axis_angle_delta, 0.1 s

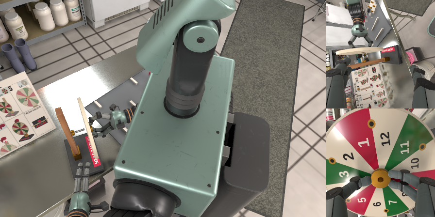R 389 -164 212, 79 61 -1, -5 5 -100, 31, tips 0 -26 129, 12 23 131, -12 23 131. L 298 58 247, 28 -77 -57, -19 54 -82, 126, tips 0 75 145, 12 -74 147, -12 -74 147. Base. Camera 40 304 1127, 8 -58 -81, -97 -25 8

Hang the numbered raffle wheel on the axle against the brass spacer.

right position: 0.4 0.4 0.1; gripper: 1.7; thumb: 0.0 1.3 -0.6; index: 0.0 -1.2 -0.5; middle: 0.0 -1.2 -0.6
left position: 0.0 0.0 0.0
base: 0.0 0.0 0.0
